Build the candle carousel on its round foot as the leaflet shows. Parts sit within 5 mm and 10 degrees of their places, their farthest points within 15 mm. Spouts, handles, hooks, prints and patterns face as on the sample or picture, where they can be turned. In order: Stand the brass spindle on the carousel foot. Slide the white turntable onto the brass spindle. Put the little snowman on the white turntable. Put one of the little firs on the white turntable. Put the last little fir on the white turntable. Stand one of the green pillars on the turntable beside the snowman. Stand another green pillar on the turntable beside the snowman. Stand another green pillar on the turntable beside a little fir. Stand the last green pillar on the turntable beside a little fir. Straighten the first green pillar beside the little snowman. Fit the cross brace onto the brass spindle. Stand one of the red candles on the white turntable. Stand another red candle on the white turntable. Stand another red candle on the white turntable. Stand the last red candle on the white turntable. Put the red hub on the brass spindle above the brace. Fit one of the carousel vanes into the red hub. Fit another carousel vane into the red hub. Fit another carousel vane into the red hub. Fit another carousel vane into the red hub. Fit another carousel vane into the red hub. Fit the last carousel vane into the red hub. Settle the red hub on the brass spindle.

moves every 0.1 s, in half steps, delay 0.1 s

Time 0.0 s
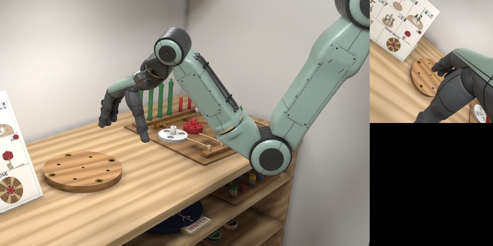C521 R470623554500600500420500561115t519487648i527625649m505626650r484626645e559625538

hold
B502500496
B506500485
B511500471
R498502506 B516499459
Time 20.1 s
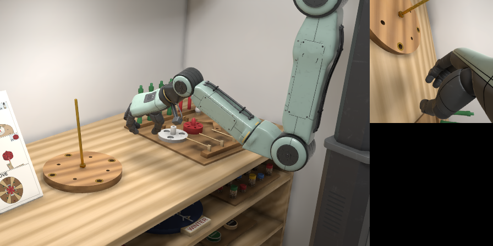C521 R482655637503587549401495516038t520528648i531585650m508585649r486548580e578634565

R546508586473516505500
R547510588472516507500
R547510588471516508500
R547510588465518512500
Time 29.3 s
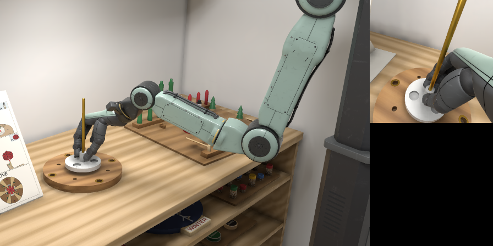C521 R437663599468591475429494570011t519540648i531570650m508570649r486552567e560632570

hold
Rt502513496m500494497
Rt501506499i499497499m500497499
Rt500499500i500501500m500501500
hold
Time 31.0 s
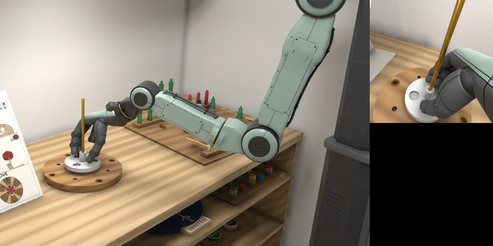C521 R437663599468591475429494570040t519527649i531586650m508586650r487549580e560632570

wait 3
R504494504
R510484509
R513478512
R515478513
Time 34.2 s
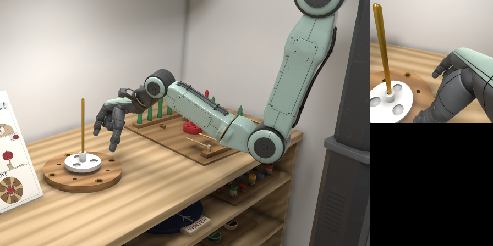C521 R453657621466593485448495585060t520500649i519606650m508553590r487549580e566633571

R564496602503520494500t500511500i500489500
R564494602503520494500t500511500i500489500
R564494602505522494500t500510500i500489500
R563494600504522493500t500510500i500495500
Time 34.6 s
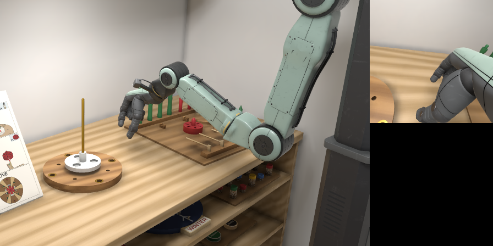C521 R467656644467594492462495592040t519513649i519592650m508553589r487549580e567632575

R563492600503522494500t500510500i500496500
R564492602503524494500t500499500
R564492602502526491500t500502499i501492499m500500499r500500499
R563490600502526491500t500501500i500498500m500500501r500499500
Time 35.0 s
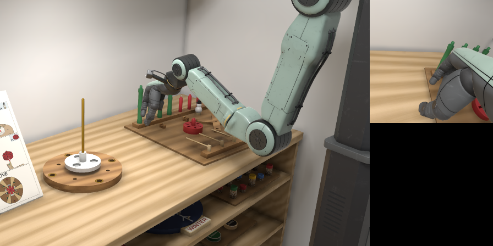C521 R482654667471596498478495597030t519520649i520587650m508552589r487549580e565631582

R563490600502528491500t500505500m500500501
R564490602502528491500t500505500r500500501
R564490602504528493500t500504499i500496499m500500499r500500499
R564492599504530493500t500502500i500501500m500501500r500501500
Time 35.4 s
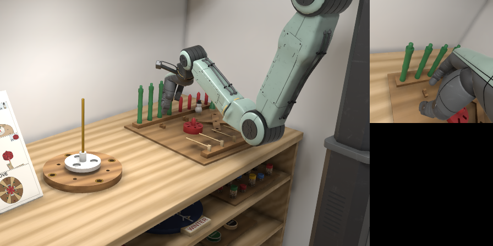C521 R496652690476597504498495600024t520525649i520585650m508552590r487548580e562628593

R565496600501528493500i500501500m500501500
R565500600503526494500m500500501r500500501
R565504600503526494500
R564508599504526496500
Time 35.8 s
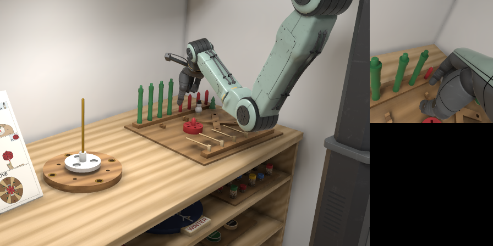C521 R511652712482598509519494598023t520526649i520585650m508553590r487549580e560622606

R560512595504524496500
R555518585504524496500
R540522563504520498500
R520524537504514498500
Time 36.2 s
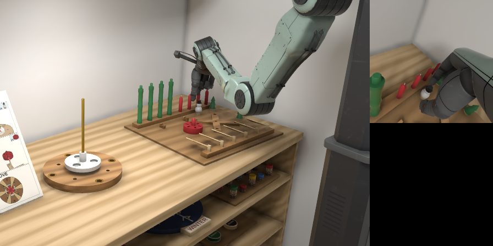C521 R525656732486598513536492593023t520527649i520585650m508552590r487548580e559615618

R506516517
R500506503501502499500
hold
hold
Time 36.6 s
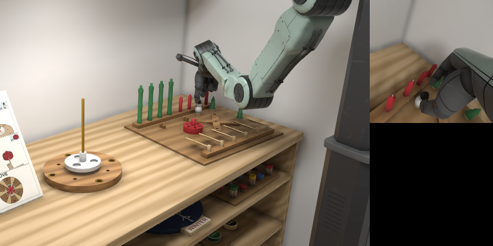C521 R527658736488598515540491591023t520527649i520585650m508552590r487548580e559614619

R500510500t500501500
R500522500t500505500i500496500
R500532500
R501536499t500505500i500495500
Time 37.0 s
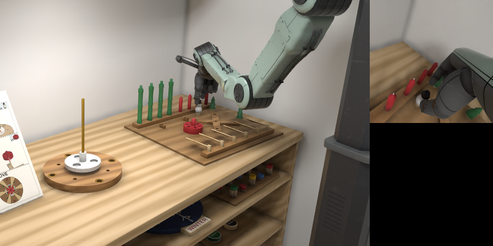C521 R527662736488598515540491591019t520529649i520584650m508552590r487548580e559614619

R501530499t499504500i500495500
R500522500t500504500i501495500
R500512500t500504500i501495500
Rt500504500i500495500
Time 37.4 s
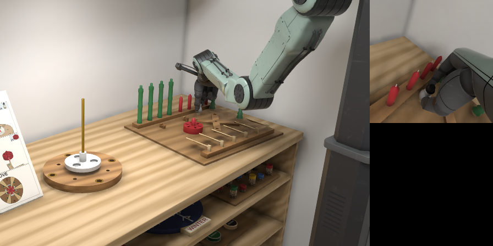C521 R527668736488598515540491591011t520535649i521578650m508552590r487548580e559615618

Rt500504500i500495500
Rt500504500i501495500
Rt500502499i500497499m500500499r500500499
Rt501506498i501494498m500500497r500500497
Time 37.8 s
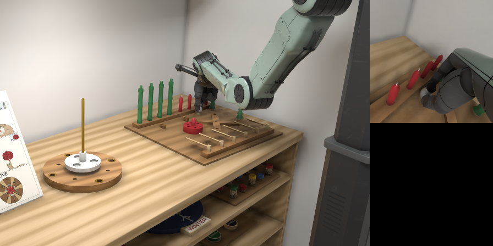C521 R527668736488598515540491591007t520537649i521574651m508552590r487548580e559615618

Rm500499496r500500496
Rt500508498i501494498m500500496r500500496
R500494500t500507499m500500496
R500488500r500501498
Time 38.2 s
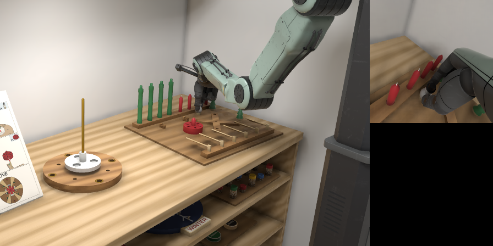C521 R527668736488598515540491591004t520539648i521572650m508552585r487549575e559615618

R500484500i501494499m500500497r500501498
R500480500t501508498i501492498m500500497r500501498
R500486500t501509498i501491498r500501497
Rt501510497i501490497m500501497r500501497
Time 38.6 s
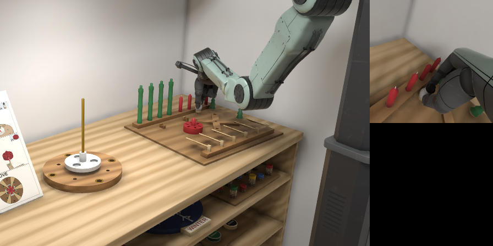C521 R527664736488598515540491591004t519539649i521572650m508553582r487550573e559615618

Rt501509498i501491498m500500497r500501497
Rt501506499i501495499m500501497
R499498499
R498490493501494499500
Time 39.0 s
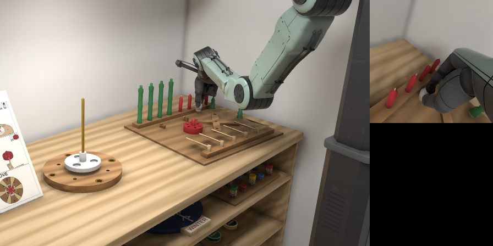C521 R527664736488598515540491591004t519539649i521572650m508554578r486551570e559615618

R497482486501484499500m500500501
R492480473501470499500
R484480461504460498500
R469482439503452500500t502507498i501494498
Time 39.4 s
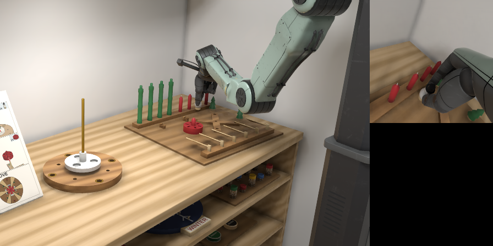C521 R525660731487598514524489596004t519539649i521572650m508554579r486551570e562619612

R452484419501448501500t502508498i501492498m500500499
R438488405501452501500t502509497i501491497m500500498r500500499
R429492400499456501500t501510497i501490497r500501498
R426494400499460501500t501511496i501489496m500500498
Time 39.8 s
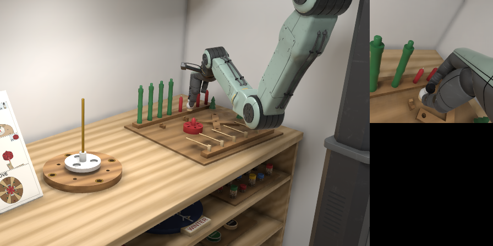C521 R514657713482598511488487598004t520539649i521572650m508554577r486551569e566626599

R425496402497464503500t502513496i502488496
R423498400496466502500
R422498402496468502500
R422498402496468502500
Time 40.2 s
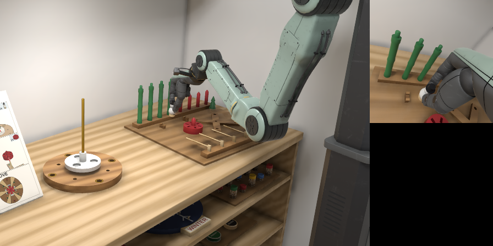C521 R497656690480598505462488592004t520539648i521571650m508554576r486552568e566629590

R422498402497470500500
R422498402497470500500
R423500400496470502500
R422500402496470502500
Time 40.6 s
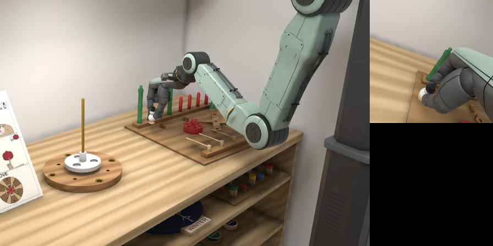C521 R480655668480598499442489580004t520539648i521571650m508554576r486552568e565631583

R421500403497468500500
R421500403497468500500
R421498403496468502500
R421498403496466502500
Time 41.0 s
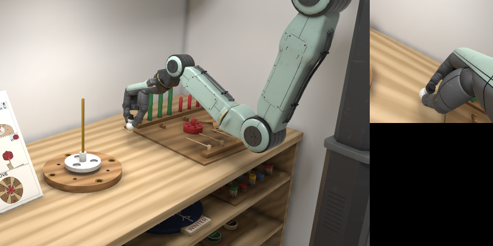C521 R463655646481598494424490564004t520539648i521571650m508554576r486552568e561630581

R421500403497464500500
R421500403496462499500
R421500403496460499500
R425500410497454497500
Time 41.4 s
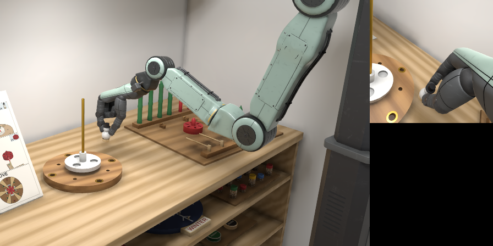C521 R446655624485598487409491541004t520539648i521571650m508554576r486552568e552628581

R433500420497448497500
R449498440497446497500
R466500461497446494500
R478502480500450494500
